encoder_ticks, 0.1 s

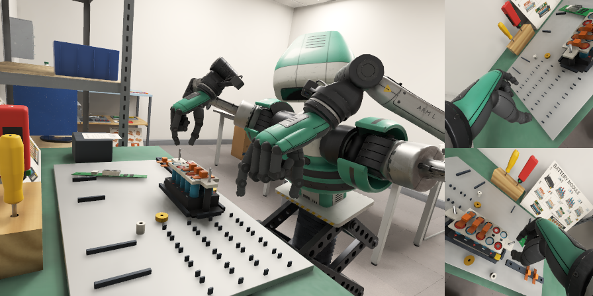R joints 125 45 -79 121 77 -94 74, 499 -85 141, 1 1 -100, 100 0 1, 13, tips 15 27 124, 15 67 125, 7 42 71, -10 40 64, -21 39 57. L joints 129 78 -83 117 94 -78 21, 510 270 147, 0 1 -100, -94 34 0, 53, tips 16 -1 124, 15 -93 125, 6 -43 74, -10 -41 66, -22 -39 59. Torso joints 120. Base. Camera 821 587 313, -54 -81 -24, -84 52 13
3475,2561,1152,3420,2921,980,2887,13,15,27,124,15,67,125,7,42,71,-10,40,64,-21,39,57,3517,2934,1102,3376,3112,1158,2289,53,16,-1,124,15,-93,125,6,-43,74,-10,-41,66,-22,-39,59,120,0,0,2048

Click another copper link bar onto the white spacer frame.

3443,2691,1161,3485,2921,1003,2824,13,15,27,124,15,67,125,7,43,73,-10,40,65,-21,39,59,3513,2936,1099,3378,3110,1161,2289,53,16,-1,124,15,-94,125,6,-43,75,-10,-41,66,-21,-39,59,123,0,0,2048
